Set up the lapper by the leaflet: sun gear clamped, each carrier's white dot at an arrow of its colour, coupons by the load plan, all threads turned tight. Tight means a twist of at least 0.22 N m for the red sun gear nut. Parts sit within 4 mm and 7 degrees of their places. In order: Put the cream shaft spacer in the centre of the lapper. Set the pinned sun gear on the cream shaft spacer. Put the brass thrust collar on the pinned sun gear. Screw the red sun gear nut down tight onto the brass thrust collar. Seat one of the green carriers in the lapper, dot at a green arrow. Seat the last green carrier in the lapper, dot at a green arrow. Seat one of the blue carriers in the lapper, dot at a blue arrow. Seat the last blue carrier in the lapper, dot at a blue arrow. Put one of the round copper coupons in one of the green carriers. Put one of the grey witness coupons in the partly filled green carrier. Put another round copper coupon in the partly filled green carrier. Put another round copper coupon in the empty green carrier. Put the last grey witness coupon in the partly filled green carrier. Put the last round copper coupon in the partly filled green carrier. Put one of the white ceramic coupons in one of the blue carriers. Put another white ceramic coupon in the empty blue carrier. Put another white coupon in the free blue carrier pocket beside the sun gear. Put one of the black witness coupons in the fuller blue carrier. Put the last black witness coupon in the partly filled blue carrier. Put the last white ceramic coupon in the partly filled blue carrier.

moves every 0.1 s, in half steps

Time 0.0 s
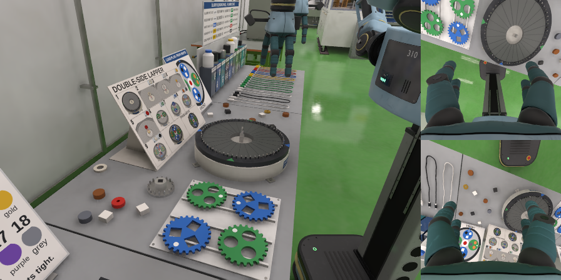C528 R582533528500600500502500400112t519434631i519566631m481566631r481434631e654487554 L545540435500600500498500600112t519566631i519434631m481434631r481566631e595498378

R504498498 L504500498
R503498499
R505500508499496502500
R511504521498490503500e513512510
R517508538495482504500e525522517 L501498498
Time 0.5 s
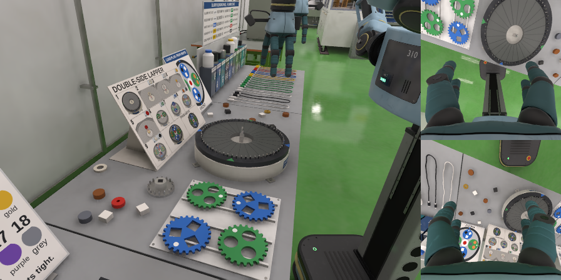C528 R583533528500600499503499400112t519434631i519566631m481566631r481434631e655488555 L545540435500600500498500600112t519566631i519434631m481434631r481566631e595498378

R525514552495474504500e534534525
R530524562492464505500e540548534
R533536566491452507500e544564540
R534550565488440509500e541578544
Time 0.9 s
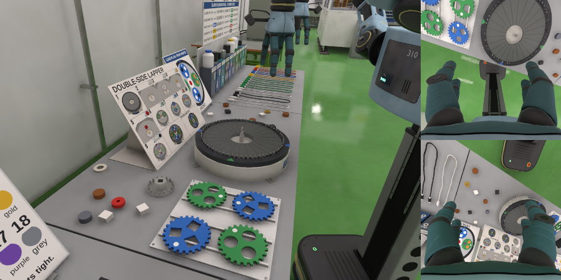C528 R587536538497600494523495403112t519434631i519566631m481566631r481434631e662495560 L545540435500600500498500600112t519566631i519434631m481434631r481566631e595498378

R531564554488426509500e533592546
R524578538488412512500e522602546
R516586516490398513500e506608544
R505590496491386515500e485610540
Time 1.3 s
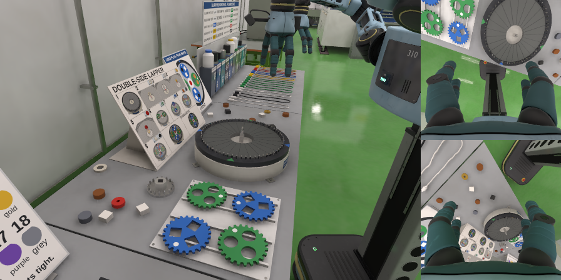C528 R591548546495599484564490424112t519434631i519566631m481566631r481434631e667511567 L545540435500600500498500600112t519566631i519434631m481434631r481566631e595498378

R495588474494376517500e465606535
R484580457498370520500e449598530
R477570444502366520500e434582524
R473556437506366520500e427564517
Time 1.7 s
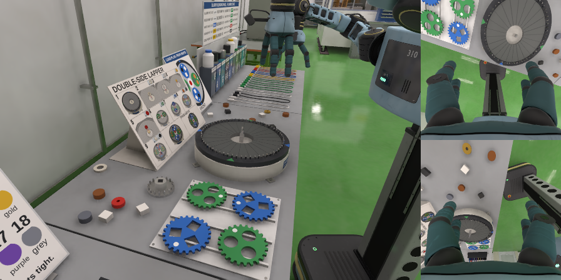C528 R589561542499598478597496475112t519434631i519566631m481566631r481434631e661528573 L545540435500600500498500600112t519566631i519434631m481434631r481566631e595498378

R473544437514370520500e422546509 Le498506503
R474532442517376518500e424528506
R479522450519386516500e433512502
R483516459521400512500
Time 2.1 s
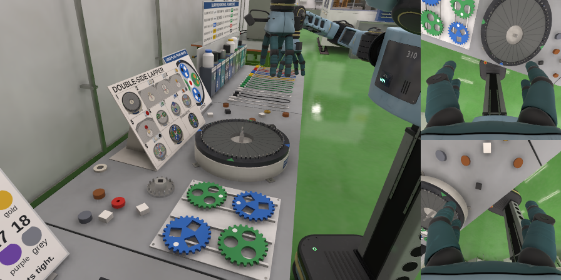C528 R584569532502599487584505554112t519434631i519566631m481566631r481434631e648533574 L545540435500600500498500600112t519566631i519434631m481434631r481566631e595499378

R486510468519416511500
R488504477516432508500
R493502484513450506500e470494496
R496500491510468503500e482492499
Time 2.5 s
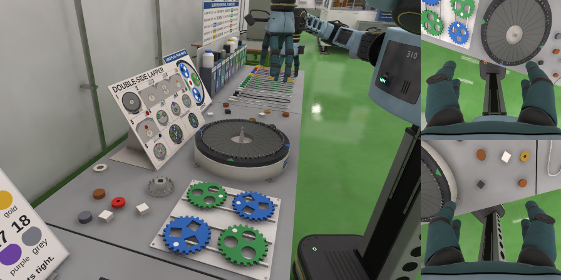C528 R582570528501600498554502584112t519434631i519566631m481566631r481434631e641533573 L545540435500600500498500600112t519566631i519434631m481434631r481566631e595498378

hold
hold
hold
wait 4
R504496498
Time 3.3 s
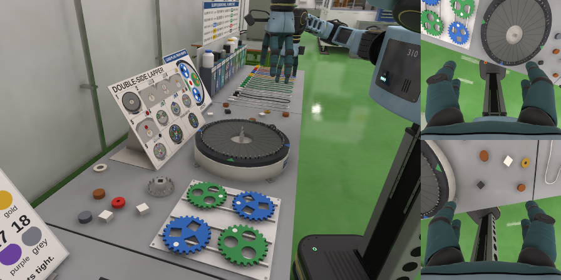C528 R581570528500600500548500588112t519434631i519566631m481566631r481434631e640532573 L545540435500600500498500600112t519566631i519434631m481434631r481566631e595498378

hold
hold
hold
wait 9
B501500499
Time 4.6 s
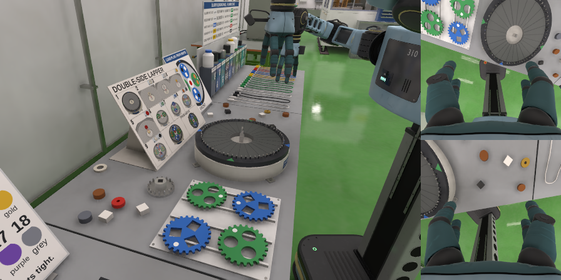C528 R581570528500600500548500588112t519434631i519566631m481566631r481434631e641532573 L545540435500600500498500600112t519566631i519434631m481434631r481566631e595498378

B505503493
B512509482
B521515470
B529520458
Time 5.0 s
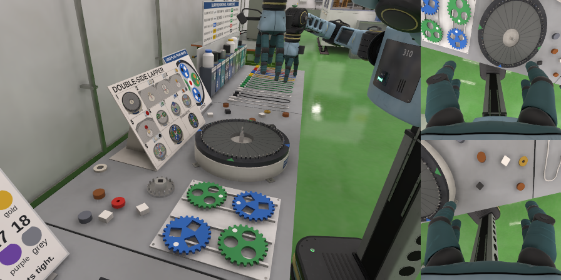C528 R582570529500600500553500585112t519434631i519566631m481566631r481434631e642532571 L540540438500600500503500600112t519566631i519434631m481434631r481566631e587498378

R497500493 B537524448
B543528440
B548531433
B552533427
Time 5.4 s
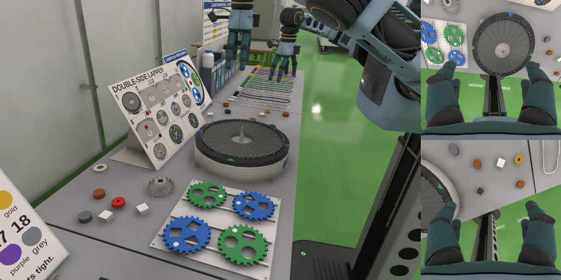C528 R578570531500600500569500573112t519434631i519566631m481566631r481434631e646532562 L519540451500600500523500597112t519566631i519434631m481434631r481566631e558498382

B554534424
B555534423
B554534424
B552533427
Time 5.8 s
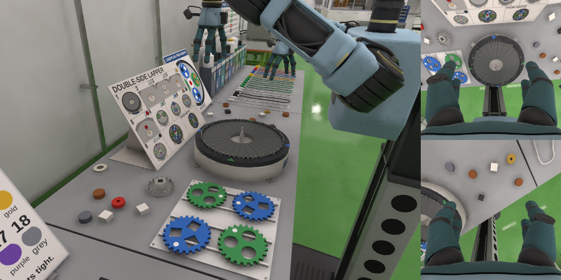C528 R576570535500600500582500557112t519434631i519566631m481566631r481434631e649532550 L502540468500600500543500590112t519566631i519434631m481434631r481566631e522498396

B548531432
B544528439
B537524447
B530520457
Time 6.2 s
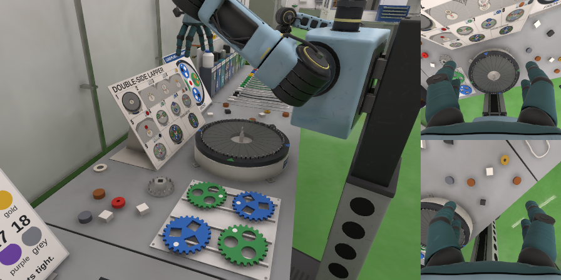C528 R575570539500600500592500539112t519434631i519566631m481566631r481434631e650532540 L488540489500600500560500580112t519566631i519434631m481434631r481566631e495498412

B522515468
B514510480
hold
hold
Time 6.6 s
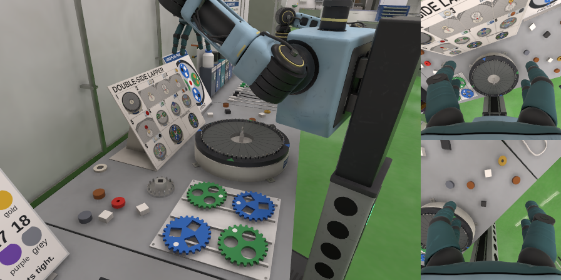C528 R575570540500600500594500535112t519434631i519566631m481566631r481434631e650532536 L486540494500600500564500577112t519566631i519434631m481434631r481566631e487498419

hold
hold
L497502498
hold
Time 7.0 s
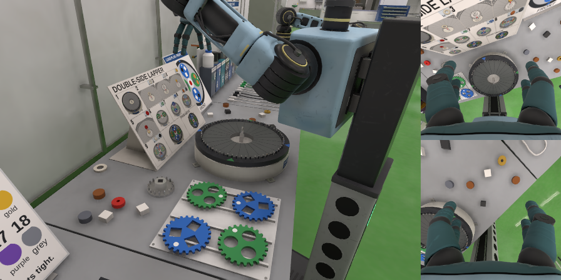C528 R575570540500600500594500535112t519434631i519566631m481566631r481434631e649532536 L486540494500600500564500577112t519566631i519434631m481434631r481566631e487498419

hold
hold
hold
hold
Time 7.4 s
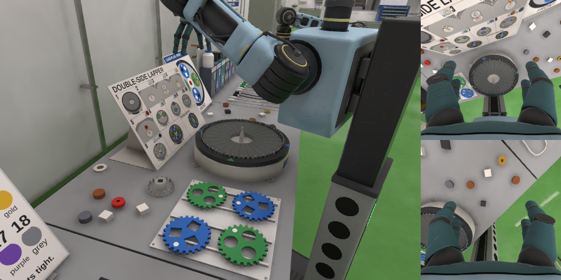C528 R575570540500600500594500535112t519434631i519566631m481566631r481434631e650532536 L487540494500600500564500577112t519566631i519434631m481434631r481566631e487498418

hold
L480502479500480500500t500494500i500506500m500506500r500494500
L458504458500458500500t500488500i500512500m500512500r500488500
L433504436500434500500t500488500i500512500m500512500r500488500
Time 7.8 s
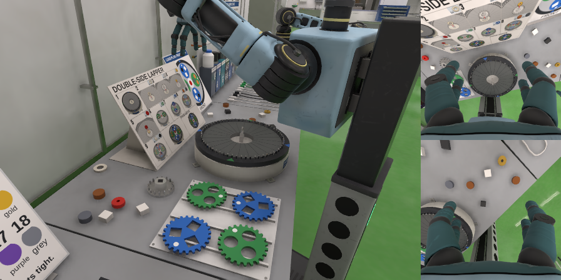C528 R575570540500600500594500535112t519434631i519566631m481566631r481434631e649532536 L483540491500600500553500585100t519557631i519442631m481442631r481558631e486498416

L419506421500420500500t500489500i500511500m500511500r500489500
L410508413500412500500t500489500i500511500m500511500r500489500
L406510411500408500500t500489495i500511497m500511497r500489497
L405510413500406500500t500489489i500511492m500511492r500489492e479502429
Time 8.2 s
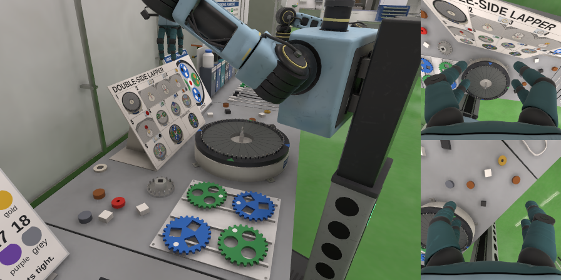C528 R575570540500600500594500535112t519434631i519566631m481566631r481434631e650532536 L468542478500600500506500600072t519543629i519455630m481455630r481545630e480498404

L406510411500406500500t500483483i500514486m500514486r500486486e484502434
L406510411500406500500t500486485i500515483m500515483r500484483e488504439
L406510411499408502500t500489489i500513486m500513486r500487486e490506443
L406510411497408501500t500497496i500509490m500509490r500491490
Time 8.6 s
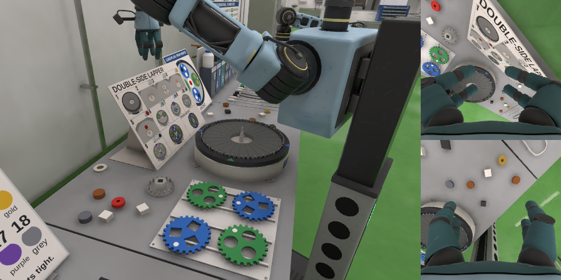C528 R575570540500600500594500535112t519434631i519566631m481566631r481434631e650532536 L455544465500600501460499592042t519528613i519470615m481470615r481530615e478499392

L408512412497406501500t500498497i500503496m500503496r500497496
L409514410497406501500i500502497m500502497r500498497
L412518410499406502500t500497498i500504499m500504499r500496499
L417524408499408502500t500499500i500501500m500501500r500499500
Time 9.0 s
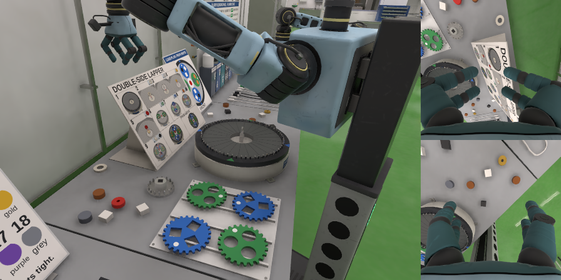C528 R575570540500600500594500535112t519434631i519566631m481566631r481434631e650532536 L439546451501600500419500559035t519525610i519475610m481475610r481525610e477501384

L423534407499408502500i500500499m500500499r500500499
L436554405500408500500i500499500m500499500r500501500e488538446
L449574406500412500500t500501500e486554438
L464596413500418500500e487562436
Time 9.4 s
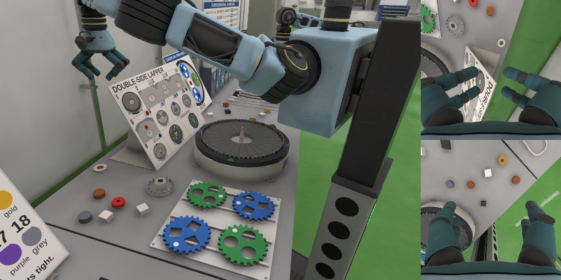C528 R575570540500600500594500535112t519434631i519566631m481566631r481434631e650532536 L427556434501600501400500505034t519525610i519475610m481475610r481525610e475506376

L472610422497426501500e490566443
L473620440499430502500e490562459
L473626456499434502500
L472630474500434500500e486556496
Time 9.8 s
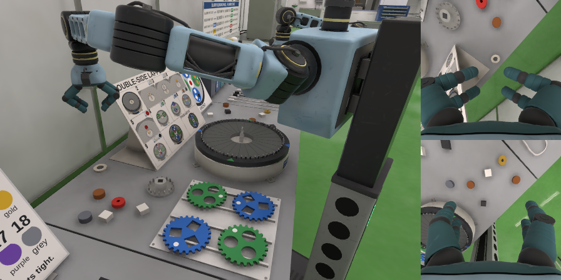C528 R575570540500600500594500535112t519434631i519566631m481566631r481434631e649532536 L423573425500600500405500470035t519526610i519475610m481475610r481525610e473517368

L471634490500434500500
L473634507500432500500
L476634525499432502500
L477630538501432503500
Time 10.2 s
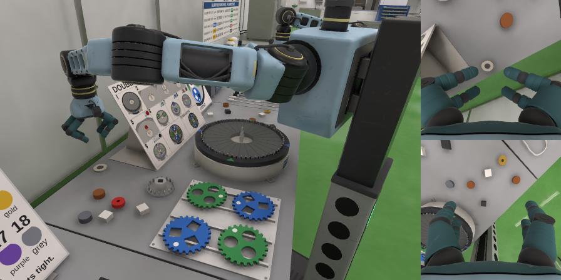C528 R575570540500600500594500535112t519434631i519566631m481566631r481434631e649532536 L417598426501600499426500433035t519526610i519475610m481475610r481525610e470525372

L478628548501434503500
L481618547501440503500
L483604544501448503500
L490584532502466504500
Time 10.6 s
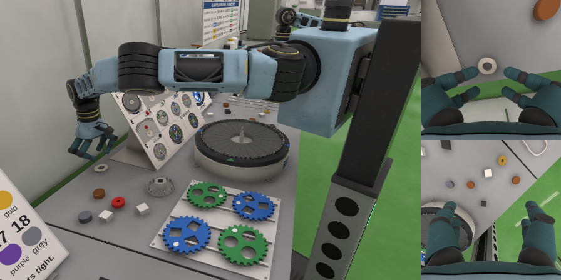C528 R575570540500600500594500535112t519434631i519566631m481566631r481434631e650532536 L414617433501600499452500412035t519526610i519475610m481475610r481525610e468533385

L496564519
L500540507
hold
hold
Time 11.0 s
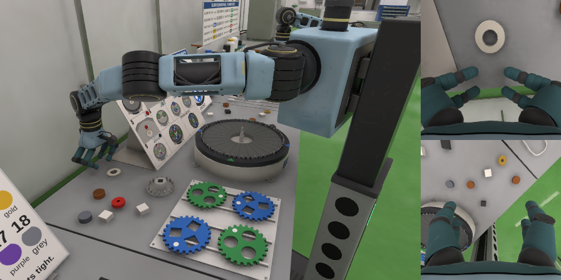C528 R575570540500600500594500535112t519434631i519566631m481566631r481434631e650532536 L413624434500600500456500410035t519526610i519475610m481475610r481525610e468538389

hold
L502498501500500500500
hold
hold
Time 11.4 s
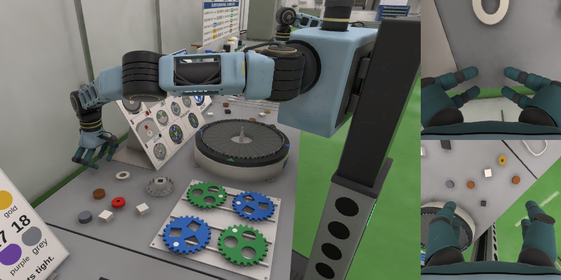C528 R575570540500600500594500535112t519434631i519566631m481566631r481434631e650532536 L413624435500600500456500410035t519526610i519475610m481475610r481525610e468538390

hold
L509496489500518500500
L517494480500538500500
L529490468500560500500
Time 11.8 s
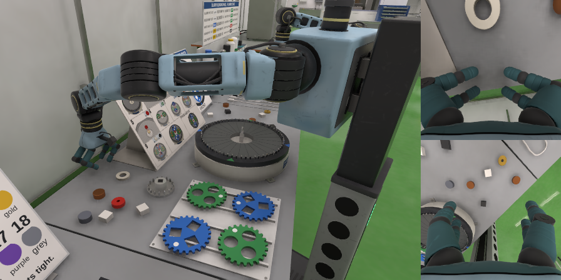C528 R575570540500600500594500535112t519434631i519566631m481566631r481434631e650532536 L415623433500600500446500416035t519526610i519475610m481475610r481525610e468538388

L535488461500576500500
L540486456500586500500
L544488459501590498500e508482437
Re499498502 L544490461501590498500e509482442
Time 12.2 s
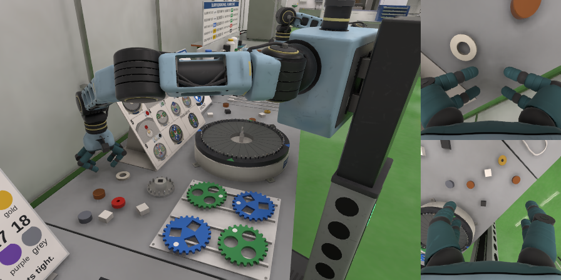C528 R575570540500600500594500535112t519434631i519566631m481566631r481434631e650532536 L421621427500600500413500450035t519526610i519475610m481475610r481525610e469535377

L548492466501590498500
L555498475498590499500
L562504486498586499500e511504458
L562512498498574499500e508512467
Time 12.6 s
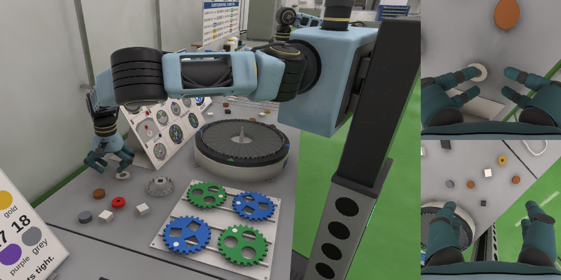C528 R575570540500600500594500535112t519434631i519566631m481566631r481434631e650532536 L430621423500600500400500498035t519526610i519475610m481475610r481525610e471533368

L554516507501558498500
L537512508501536498500
hold
hold
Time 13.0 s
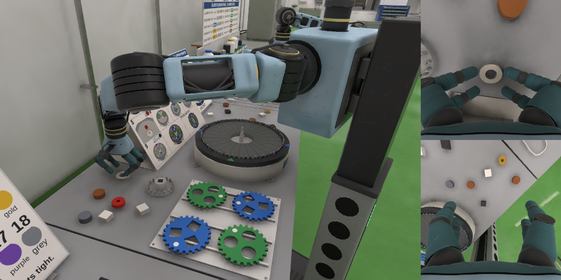C528 R575570540500600500594500535112t519434631i519566631m481566631r481434631e649532536 L435623424500600500402500519035t519526610i519475610m481475610r481525610e471534365

hold
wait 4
L504498498
hold
hold
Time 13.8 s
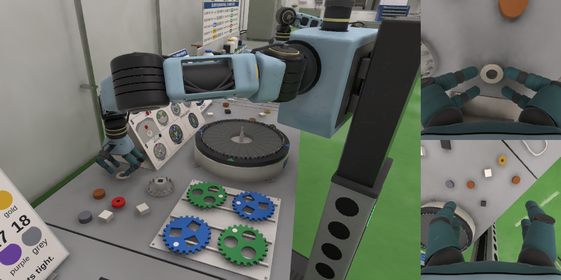C528 R575570540500600500594500535112t519434631i519566631m481566631r481434631e649532536 L436623424500600500402500519035t519526610i519475610m481475610r481525610e472534365

hold
hold
L500502500500508500500
L500506500500520500500
L500510500500526500500
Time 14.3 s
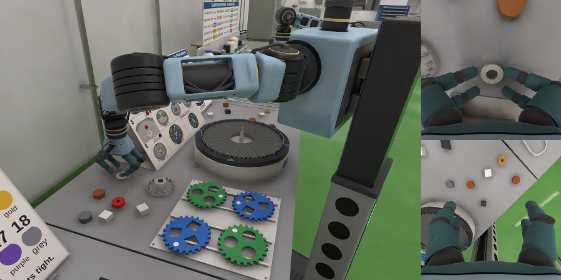C528 R575570540500600500594500535112t519434631i519566631m481566631r481434631e649532536 L436624424500600500403500523035t519526610i519475610m481475610r481525610e471535365

L500512500500520500500
L500514500
L501514498
L501514498
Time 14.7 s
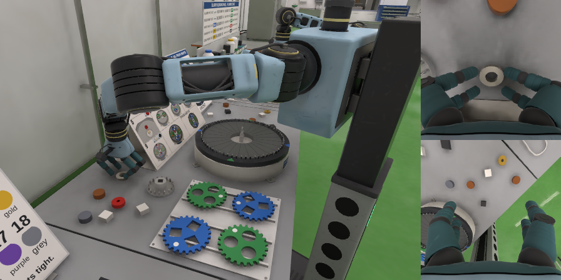C528 R575570540500600500594500535112t519434631i519566631m481566631r481434631e649532536 L436626424501600500405501531035t519526610i519475610m481475610r481525610e471536366

L501514498
L501514498
L501514498
L501514498
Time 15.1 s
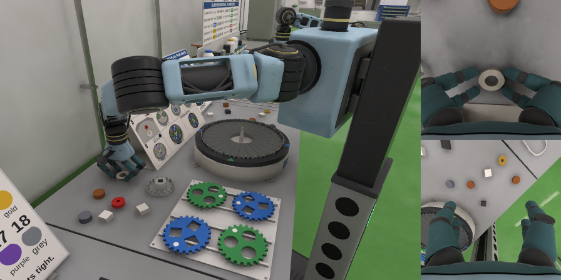C528 R575570540500600500594500535112t519434631i519566631m481566631r481434631e649532536 L436628424501600500405501531035t519526610i519475610m481475610r481525610e471536367

L501514498
L501498498
hold
hold
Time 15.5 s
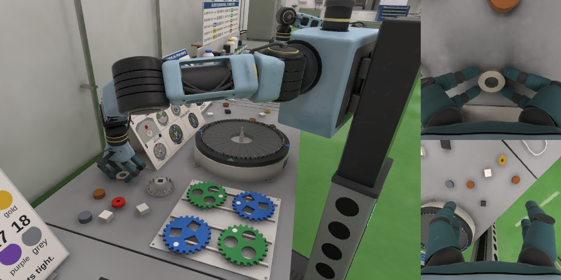C528 R575570540500600500594500535112t519434631i519566631m481566631r481434631e649532536 L436629424501600500405501531034t519525610i519475610m481475610r481525610e471537367

Lr500501500
hold
hold
L503500499
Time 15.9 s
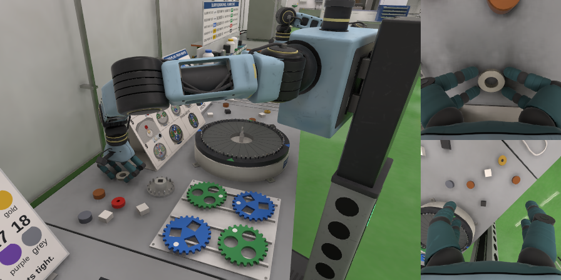C528 R575570540500600500594500535112t519434631i519566631m481566631r481434631e649532536 L435629424501600500405501531035t519526610i519475610m481475610r481526610e471537367

L503504499
L503506499501500503500t500496499i500504499m500504499r500496499
hold
Lt500496499i500504499m500504499r500496499
Lt500495500i500505500m500505500r500495500
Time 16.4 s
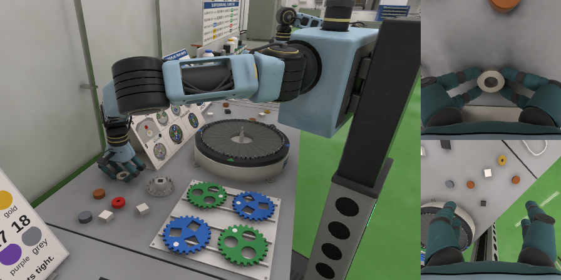C528 R575570540500600500594500535112t519434631i519566631m481566631r481434631e649532536 L436629424499600500405499531028t519522609i519478609m481478609r481522609e471537367

Lt500495500i500505500m500505500r500495500
Lt500495500i500500501r500500501
Lt500500499i500501499m500501499r500498499
L501504498t500498498i500505497m500505497r500495497
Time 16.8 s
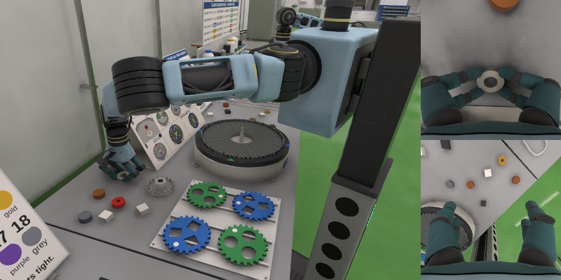C528 R575570540500600500594500535112t519434631i519566631m481566631r481434631e649532536 L436629424499600500405499531021t519518609i519480609m481481609r481520609e471537367

Lt500496496i500509494m500508494r500491494
Lm500508495
L501500498i500506496r500493496
L501492498i500505498r500494497
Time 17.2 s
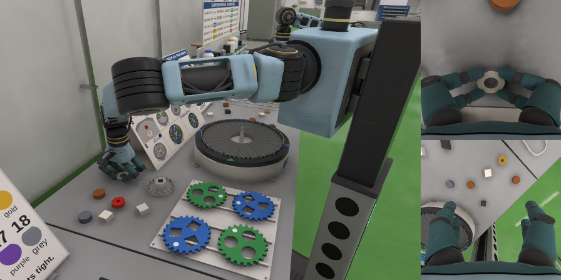C528 R575570540500600500594500535112t519434631i519566631m481566631r481434631e649532536 L436630424499600500405499531018t519517607i519483607m481483607r481517607e471537367

L501484498
L500472500m500506497
L504464498
L516456489500498500500
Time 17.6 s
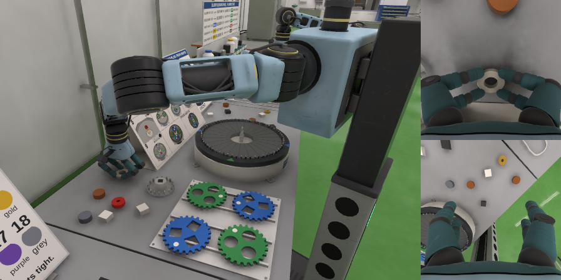C528 R575570540500600500594500535112t519434631i519566631m481566631r481434631e649532536 L436626424499600500405499531018t519517607i519483607m481483607r481517607e471536366

L535448477500494500500
L564442471500490500500
L592438471501486498500
L612438481499484497500
